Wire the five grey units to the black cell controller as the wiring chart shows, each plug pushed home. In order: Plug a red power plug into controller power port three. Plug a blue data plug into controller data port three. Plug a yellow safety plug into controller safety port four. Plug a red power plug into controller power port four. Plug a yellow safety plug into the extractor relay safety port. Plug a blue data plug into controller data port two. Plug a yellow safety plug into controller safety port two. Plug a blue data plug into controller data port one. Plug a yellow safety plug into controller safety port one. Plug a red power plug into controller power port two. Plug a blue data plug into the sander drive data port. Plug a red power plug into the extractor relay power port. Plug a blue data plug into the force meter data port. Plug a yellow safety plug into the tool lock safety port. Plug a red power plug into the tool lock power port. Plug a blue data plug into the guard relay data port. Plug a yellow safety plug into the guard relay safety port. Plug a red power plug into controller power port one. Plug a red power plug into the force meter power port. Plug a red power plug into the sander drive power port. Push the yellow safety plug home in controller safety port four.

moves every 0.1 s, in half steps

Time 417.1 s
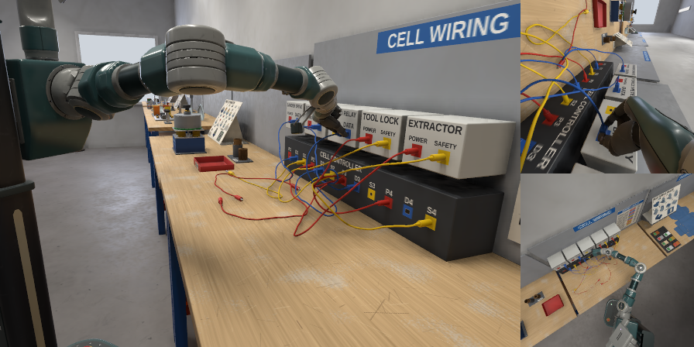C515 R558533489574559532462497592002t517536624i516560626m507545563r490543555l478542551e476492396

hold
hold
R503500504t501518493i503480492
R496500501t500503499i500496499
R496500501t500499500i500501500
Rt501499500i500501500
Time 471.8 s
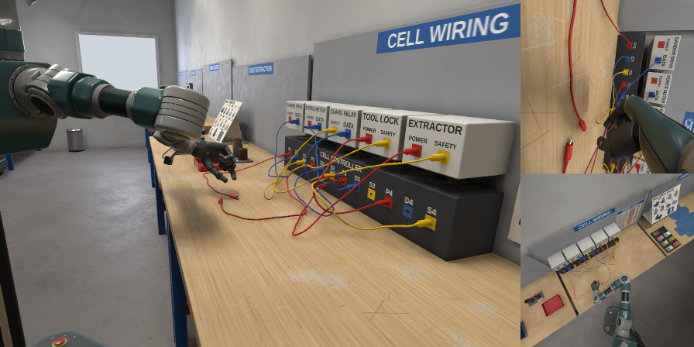C515 R477569496560562449565499576010t515530625i515565626m506544574r490540566l478539559e461516428

hold
hold
hold
R504522497
R509546496500498500500
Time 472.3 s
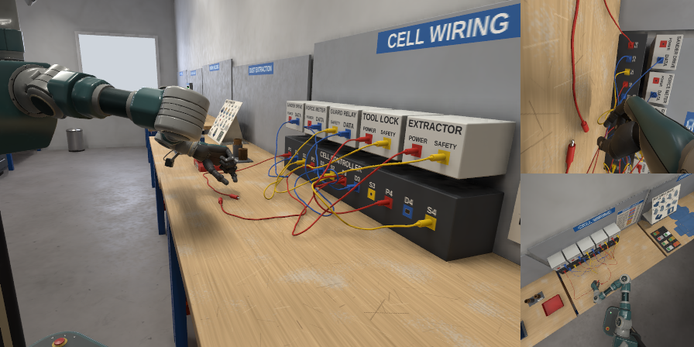C515 R478573496560562449565499576010t515530625i515565626m506544574r490540566l478539559e461517428

R507554496
R502548498
R500538498
R498528498
R498514498
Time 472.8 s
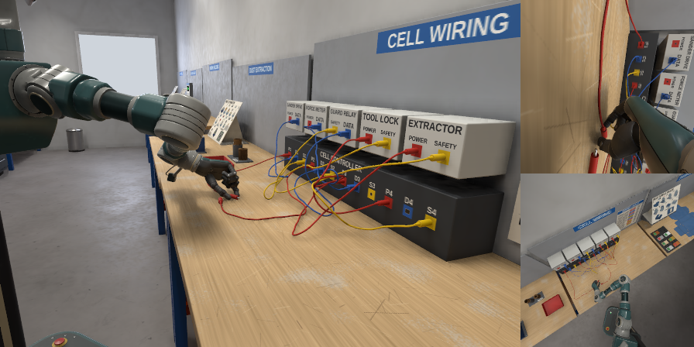C515 R480583496561561450564499577010t514530624i515564626m506544574r490540566l478539559e460521429

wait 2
R498504498
Rt502499500
R498502498
hold
Rt502499500i500500499
hold
Rt502502500i501496500
R496502499t501504500i500497500
Ri500496500
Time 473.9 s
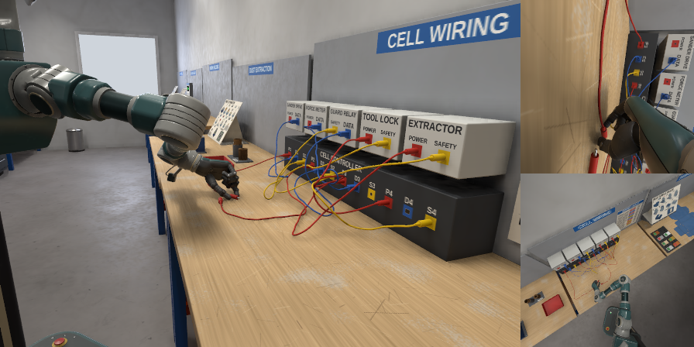C515 R480583496561561450564499577009t514530624i515564626m506544574r490540566l478539559e460521429

Rt501504500i501494500
Rt501504500
Rt501504500i501493499
Rt500504500i501491499
Rt500504500i501491499
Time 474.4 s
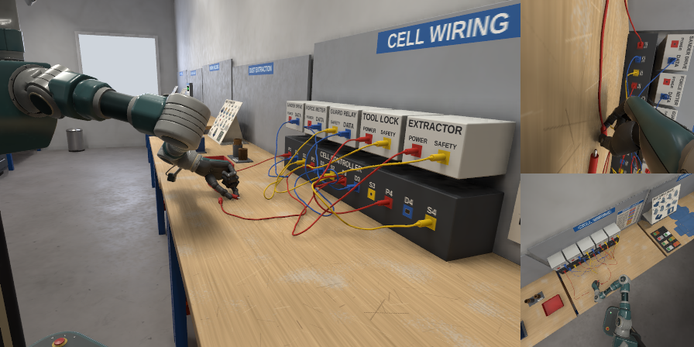C515 R480583496561561450564499577003t515535624i515562627m506544574r490540566l478539559e460521429

Rt501500500i501494499
Rt502511496i503485494m500499499r500500499l501500499
Rt503522491i505474489m501500497r500500497l501500497
Rt504530485i507468483
Rt504529486m500500497r500500497
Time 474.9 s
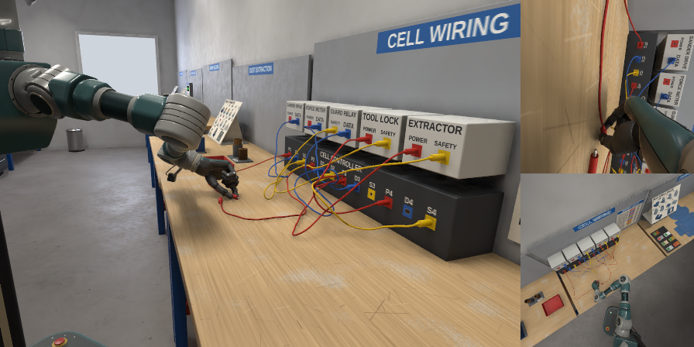C515 R480583496561561450564498577000t515538624i516559626m507544572r490540564l479539557e460521429

Ri507468484m500500497r500500497l501500498
Rt504528487m500500497l501501498
Rm500500497r500500497l500500498
Rm500500497r500500497l500500498
R498498498498498502500
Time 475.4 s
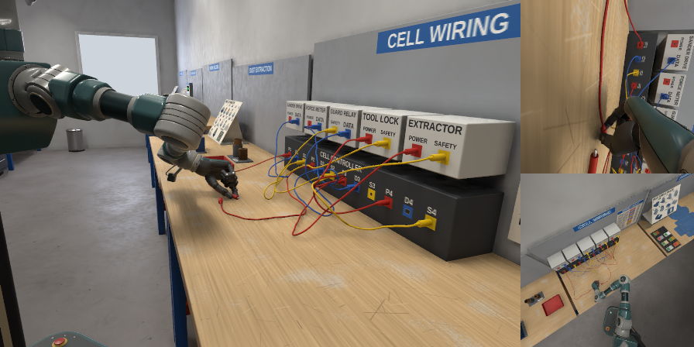C515 R480583496561561450564499577000t515538624i516559626m506544568r490540560l479540554e460521429

R506468507498494502500m500500497r500501497l500501498
R516432519500488500500
R535412540502474500500t503521491i505475489m500500497l500501498
R553410559500460500500t502513496i503483494m500500497r500501498
R565414568500452500500t502514495i503482493m500501498l500501499
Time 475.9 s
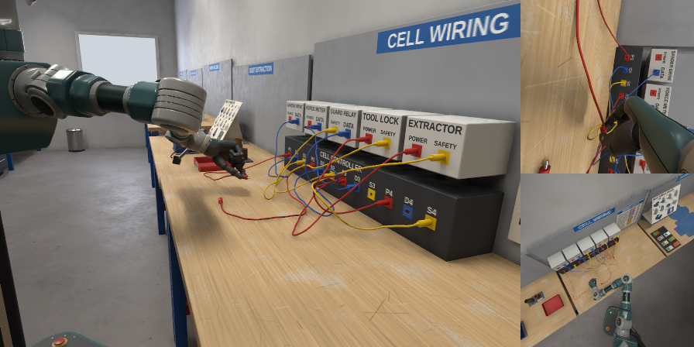C515 R488566504569562462548500587000t515537624i516559626m507544563r490541557l478541551e460511424

R570420572500446500500t502517494i504479492r499502499
R570422572502442500500t502522491i504477490
R569422570502442500500t503524489i505474488
R565426566502446500500t504527488i503472486
R559432561502450502500t506529486i503469484
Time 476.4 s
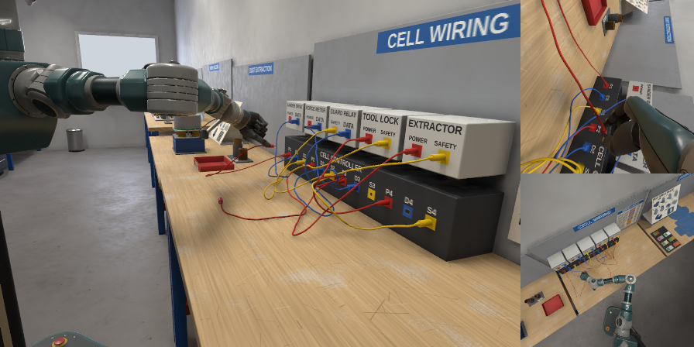C515 R507546525579562499500501600000t513537624i516558626m507545563r490543556l478542551e458505421

R561438559502456500500
R569446557504460499500t507530486i506470485
R573454557502464500500e521540565
R573472548502474498500e520536578
R565488540502486498500
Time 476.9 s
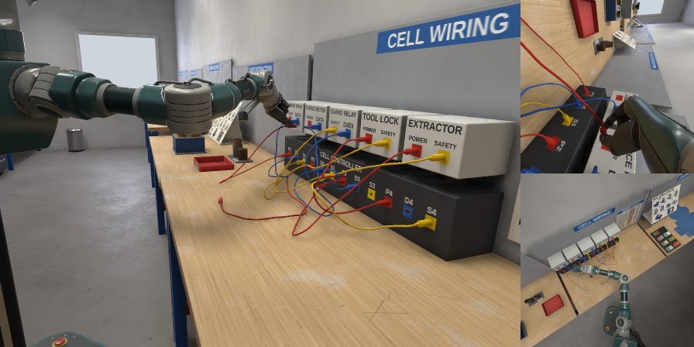C515 R527533541574562526468499595000t514537624i516558626m507545563r490543556l478542551e463514435

R537502521
R509500504
Rt506527488i505473487
R495498497t505519493i503480492r500501499
R498498500500498500500t505514496i502485495
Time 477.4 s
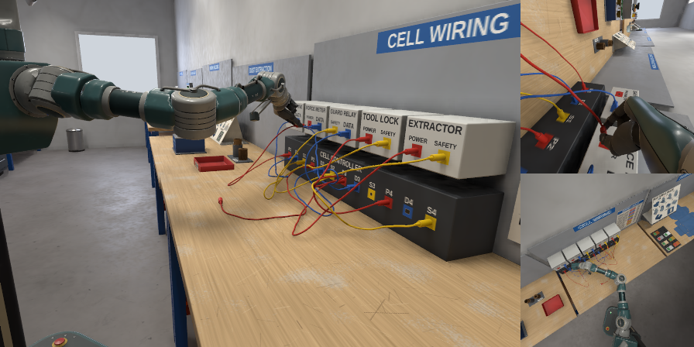C515 R532534543574562527466499594000t514537624i516558626m507545563r490543556l478542551e464517441

Rt505514495
hold
Rt502514495
hold
hold
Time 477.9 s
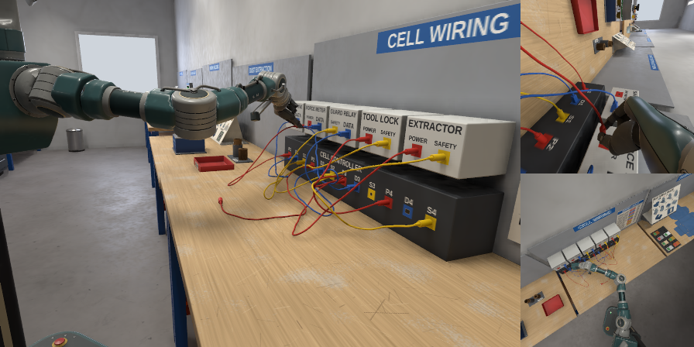C515 R532534543573562528465499594000t518537624i516559626m507545563r490543555l478542551e464517441

Rt500514495
R498498498500498500500
R499494496502490498500
R501492496502482498500
R505492493502480498500
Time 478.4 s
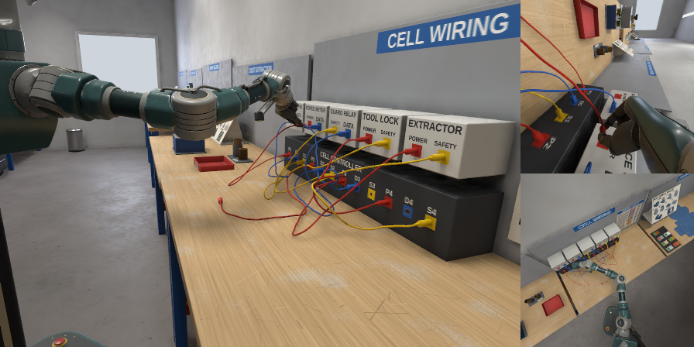C515 R533533543571561535457499590000t517537624i516559626m507545563r490543555l478542551e464517441

R503494495502480498500t499514495i503484494
hold
hold
hold
hold
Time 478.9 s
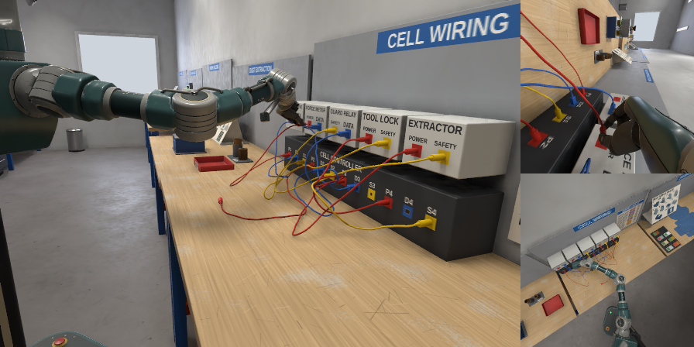C515 R534533543569560540451499587000t516537624i516558626m507545563r490543555l478542551e464518442

hold
R497498496
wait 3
R498498498
hold
hold
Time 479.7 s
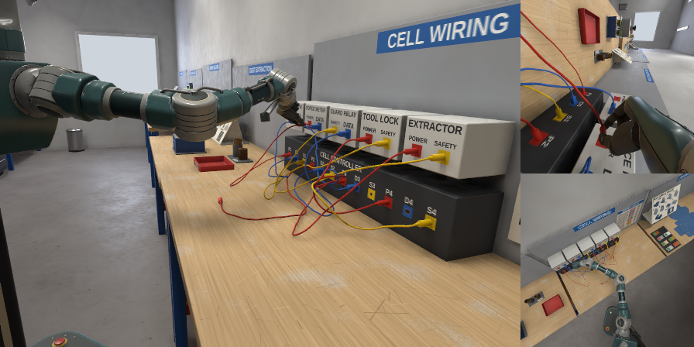C515 R534533542569560540451499587000t516537624i516558626m507545563r490543555l478542551e464518442

R496498501500504500500
R498498500498508502500
R498496502498510502500
R498496502500508502500
R498498502500506500500
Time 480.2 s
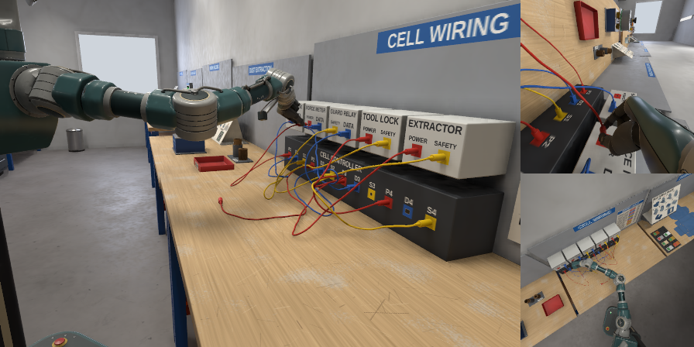C515 R534533543571562535457499590000t516537624i516558626m507545563r490543555l478542551e464517442

R498498500498506500500
R500498502
R502498502
R502498502
R502496502
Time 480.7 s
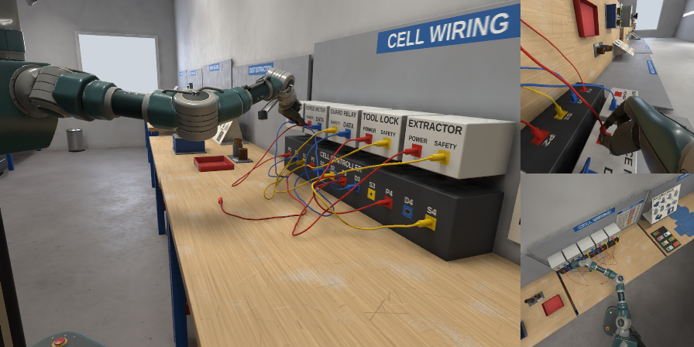C515 R535533543571562533458499591000t516537624i516558626m507545563r490543555l478542551e464518444

R502496500
hold
R500498500t501518493i503481492
R502500500t502521492i504478491
Rt502524490i504475489
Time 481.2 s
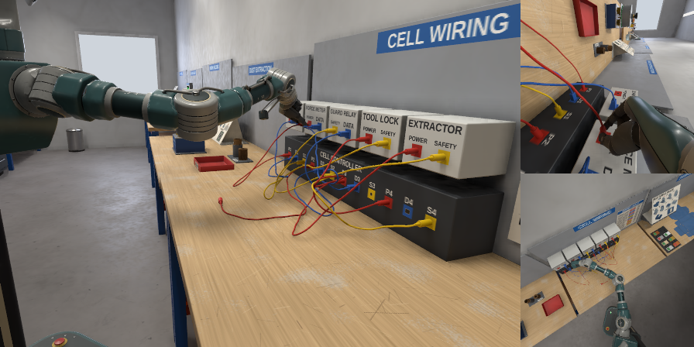C515 R536533544571562533458499591000t516537624i516558626m507545563r490543555l478542551e464518445

R502498500t503527488i506472487
R506498499t503529486i506470485
R508498500t503530486
R510500500t503529486i506469484
R511500502
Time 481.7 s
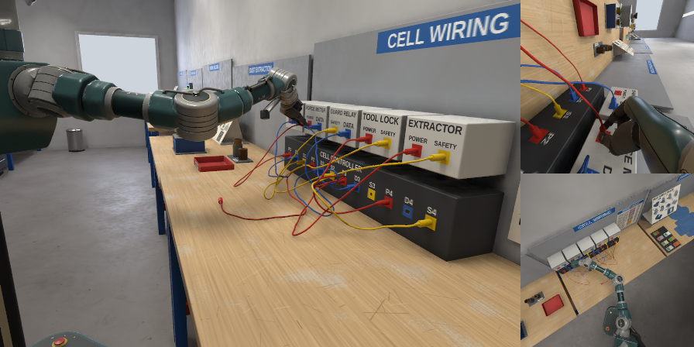C515 R537533544571562533458499591000t516538624i516558626m507545563r490543555l478542551e464518446

R513500502
R515500501
hold
hold
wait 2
R502500498t500519492i503479491
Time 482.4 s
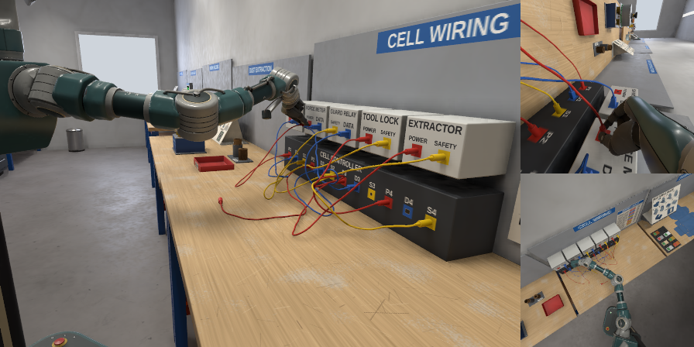C515 R538533544571562533458499591000t517538624i516558626m507545563r490543555l478542551e464518448

R496500499t500505499i501495499
Rt500499500i500501500
R498498498t501499500i501501500
Rt501499500i500502500
R493496495t500498500i500502500
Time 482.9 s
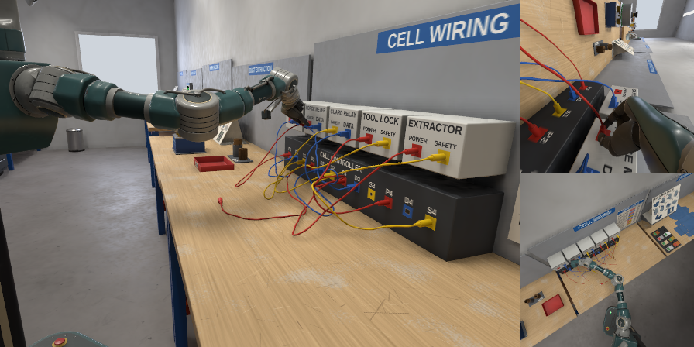C515 R538533544571562533459499591003t517535624i516561626m507545563r490543555l478542551e464518447

R470478484t500494500i499505499m500500502r500499502l500499501
R443462471500498500500t499494500m500498506r500498506l501497503
R416466450502488500500i499502499m500499504r500499504l500499504
R403484434500476500500t499498500m500499507r500499507l500499503
R399500427500466500500r500499505l500501504
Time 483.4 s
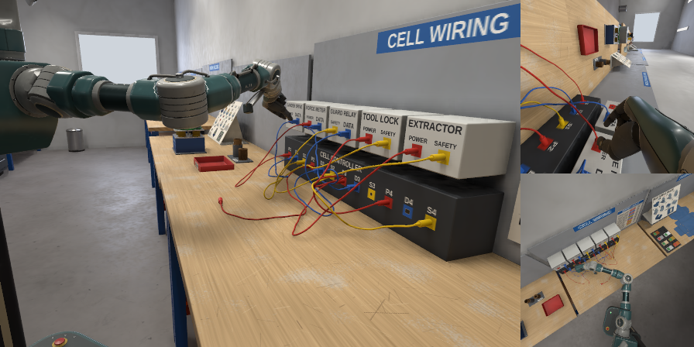C515 R519527533567562541448500585010t516529624i515565625m507544569r490541562l478540555e461510427

R399510425500460502500m500501504l501499505e455422399
R404520422500458502500m500500502r500500502e452438416
R412528418500454502500m499500502r500500502
R424540416500452502500
R431548412502452500500m500500502e465518448
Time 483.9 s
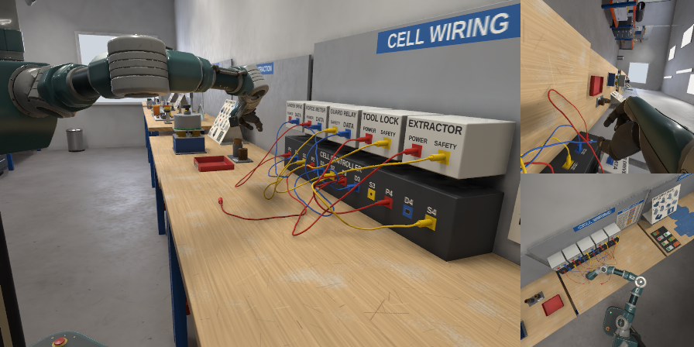C515 R494535512546562564419500558010t516529624i515565625m506544573r490541566l479539559e448495405

R439556410502452500500e470546453
R443562412500452500500m500500501e476554464
R445566411500454500500e478554470
R446568413500456500500
R448572417498460500500
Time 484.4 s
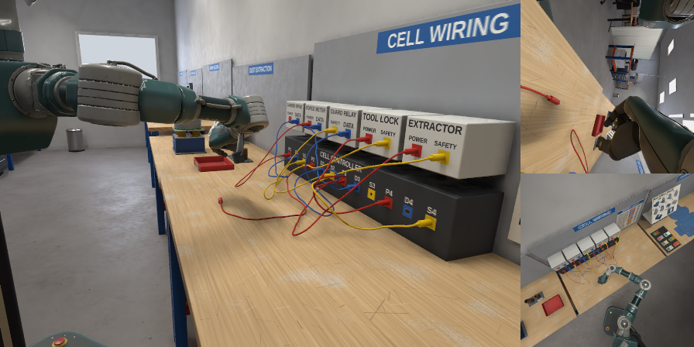C515 R478553488516561577402500521010t516529624i515565625m506543574r490541566l479539559e439506394

R453576428498466500500
R467578458498476500500
R481570488498486500500e488622502
R492542502e486628503
R495524505e491592506
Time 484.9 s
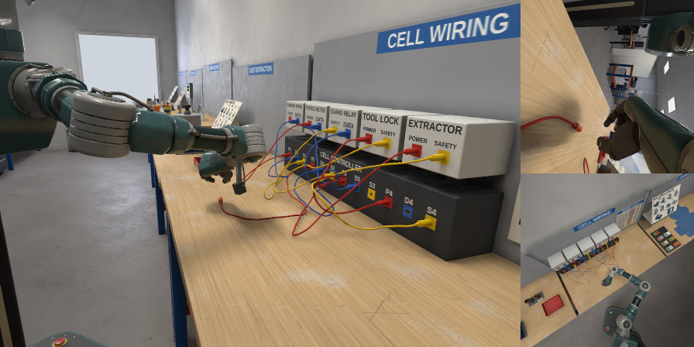C515 R472568480505562579400499506010t516529624i515565625m506543574r490541566l479539559e436518391

hold
hold
hold
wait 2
R499498504
hold
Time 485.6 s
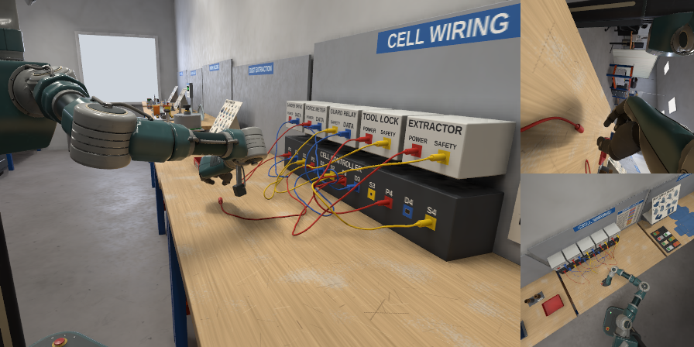C515 R472569481504562578400499506010t516529624i515565625m506543574r490541566l479539559e436522392

R498500502
hold
hold
hold
R501524504e504522509
R504548507502500500500e507530515
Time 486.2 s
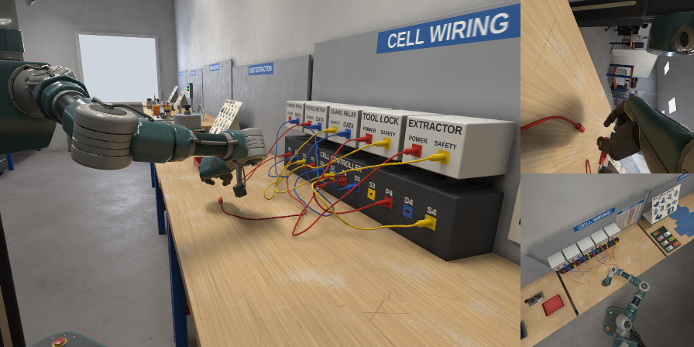C515 R472571481504562578400499506010t516529624i515565625m506543574r490541566l479539559e436524393

R506556507e509520514
R501552504e507518513
R498542502e502522510
R498528500e499520506
R498514500e499514504
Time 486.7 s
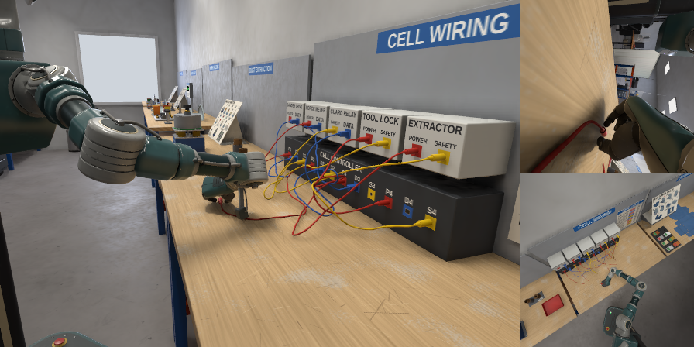C515 R473583482504561579400499506010t514529624i515565625m506543574r490541566l479539559e437530396

Re500504502
Rt501502500i500497500r500500499
Rt501507499i501493499m500500498r500500498l500500498
Rt502513497i502488497m500500497r500500497l501500497
Rt503522493i504478492m500500497r500500497
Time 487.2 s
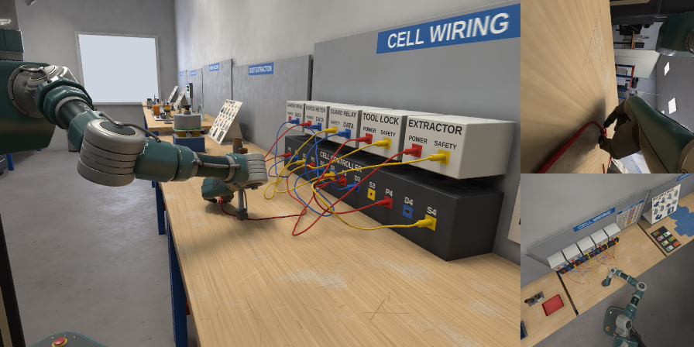C515 R472583482504561579400499506004t515535623i515563625m506543572r490540564l479539558e437530396

R500502500t504526489i506471487m500500497r500500497l501501497
Rm500500497r500500497
Rt503522490m500500497r500500497l500500498
Ri506472487m500500497r500500497l500500498
Rm500500497l500500498
